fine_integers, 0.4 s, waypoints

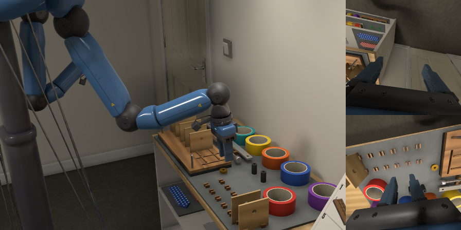R 425 -559 158, 10 -2 -99, 22 97 1, 30. L 376 248 178, 33 -8 -94, 23 97 0, 94. Base. Camera -375 -1543 814, 48 79 -37, 84 -54 -7
42499,-55937,15827,3439,30188,-97,3022,37615,24833,17795,3237,27744,-588,9400,0,0,0

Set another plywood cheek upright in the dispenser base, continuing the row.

37280,-70662,14138,3455,30201,-181,3022,37621,24843,17788,3237,27748,-580,9400,0,1,0
